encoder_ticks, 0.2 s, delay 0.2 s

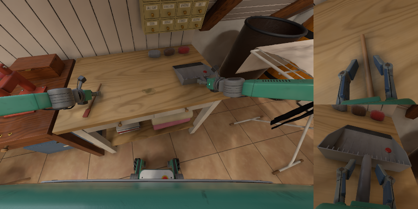R joints 84 55 66 108 7 37 92, 618 -295 43, 81 20 -55, 24 -97 0, 50. L joints 74 68 76 120 19 50 82, 531 374 19, 72 -1 -69, -2 -100 0, 40. Torso joints 265. Base. Head 0 55. Camera 115 1 498, 57 0 -82, 0 -100 0
3006,2674,2793,3276,2128,2474,3093,50,2889,2827,2915,3409,2267,2618,2982,40,265,0,0,2048,2049,2673

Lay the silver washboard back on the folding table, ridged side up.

3025,2679,2789,3288,2148,2479,3081,50,2900,2830,2917,3415,2281,2624,2973,40,265,0,0,2048,2048,2673
